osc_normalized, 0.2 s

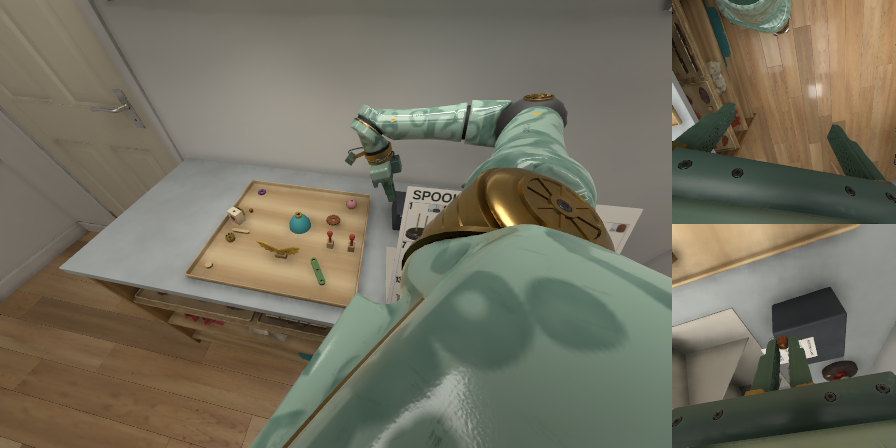R 263 -560 127, -39 -14 -91, 36 -93 -1, 12. L 349 264 326, 0 0 -100, 0 100 0, 110. Base. Head -55 48. Camera 112 -65 550, 38 -55 -74, -82 -57 0

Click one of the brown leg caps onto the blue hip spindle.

[-0.152, -0.297, 0.007, -0.001, -0.001, -0.063, 1.00, 0.000, 0.000, 0.000, 0.000, 0.000, 0.000, -1.00, 0.000, 0.000, 0.000, 0.000, 0.000]
